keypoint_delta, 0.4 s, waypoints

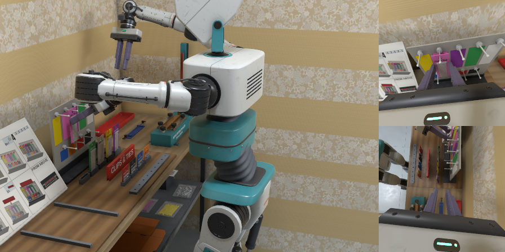R -295 457 2001, -16 91 -38, -92 0 39, 26. L -424 588 1687, -81 54 25, 29 0 96, 41. Base. Camera 1623, 0 34 94, 100 -1 0

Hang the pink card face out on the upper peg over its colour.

R500500501 L500499499502500508498500494 B500500500
